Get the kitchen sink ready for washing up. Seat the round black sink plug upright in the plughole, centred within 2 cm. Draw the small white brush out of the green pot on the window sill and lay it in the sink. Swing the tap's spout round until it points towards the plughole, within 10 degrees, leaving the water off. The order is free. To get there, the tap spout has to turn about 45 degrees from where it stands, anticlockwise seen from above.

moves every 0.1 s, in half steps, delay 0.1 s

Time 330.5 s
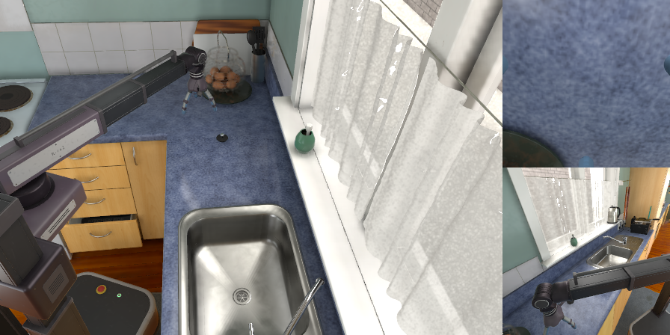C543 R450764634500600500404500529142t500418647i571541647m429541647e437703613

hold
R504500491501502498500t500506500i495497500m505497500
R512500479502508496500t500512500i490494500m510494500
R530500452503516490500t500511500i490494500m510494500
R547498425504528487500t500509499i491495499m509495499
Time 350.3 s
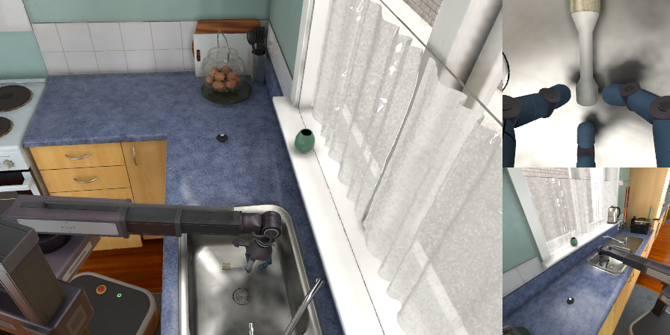C543 R515817456479598500551510586037t500475647i521513647m474515648e503757456

R500432500m505498498e506446501
R500434500e504446500
R500434500e502448501
R500434500e502448501
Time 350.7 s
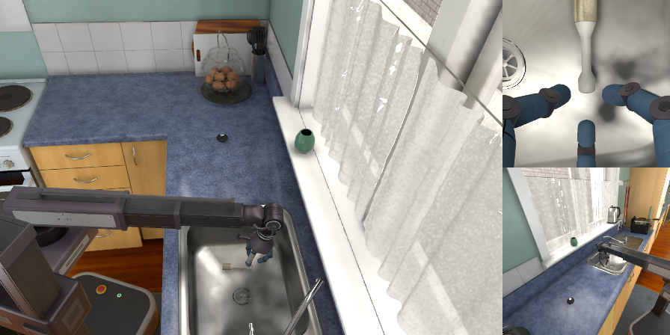C543 R515808456478598500551511586034t500475647i521513647m478513647e504748456

R500436500e500448500
R500436500e500448500
R500436500e500448500
R500436500e502448501
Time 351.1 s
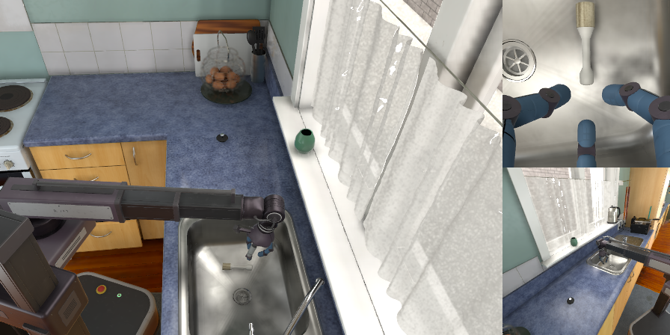C543 R515798456478598500551511586034t500475647i521513647m478513646e504738456

R500436500e502448501
R499438502e500448500
R499446502e496448500
R500458500e496458500
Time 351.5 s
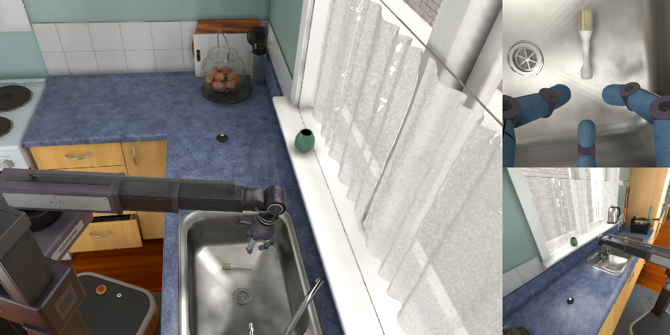C543 R515786456478598500551511586034t500475647i521513647m478513646e503728456

hold
hold
hold
hold
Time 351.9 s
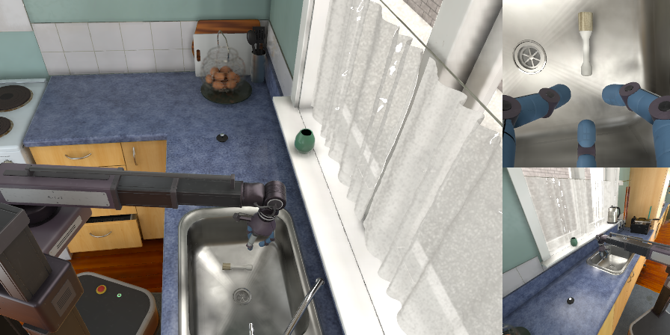C543 R515782456479598500551510586034t500475647i521513647m478513646e503722456

hold
R497502505500500496500t500503500i497498500m503498500
R494504513502498487500t500504499i496497499m504497499
R489506523503496475500t500502500i499499500m501499500
R486506533504494464500t500502499i497498499m502498499
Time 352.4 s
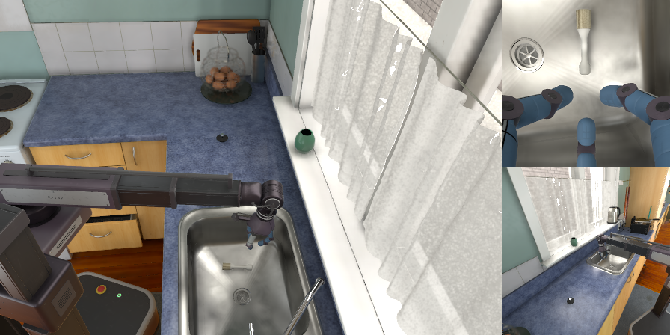C543 R515783456482598501551509586029t500478647i519512646m480512646e501722457

R484504539505494458500t500506498i492495497m507496497
R483498541504494455500t500501500i499499500m501499500
R483492541504494455500t500504499i496497498m505497498
R482486542504494455500t500497501i504503502m497502502
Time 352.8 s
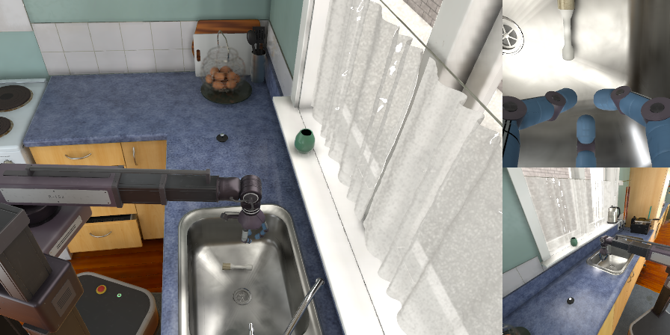C543 R513783464509600503547493588020t500481645i515508645m484509645e484722461

R482480542504494455500t500497501
R483474541502494454500
R483466541502494454500i502501501
R480460546502494454500
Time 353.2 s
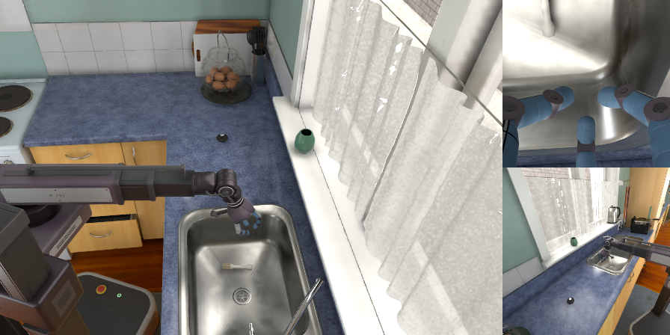C543 R510779472537593505540479589026t500479646i518511646m482510646e465722466

R476458564502490459500
R469458587500486462500
R465466605500484471500
R462474617501482480500
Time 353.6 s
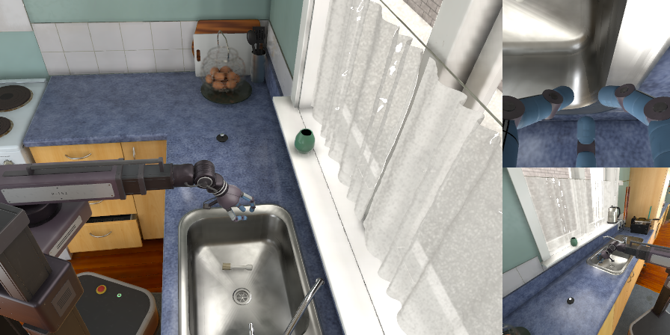C543 R506772484559580509527470591027t500478646i518511647m482510646e448722474

R462486621501480489500
R463494624500478496500
R463498624500478500500
R463500624502478501500
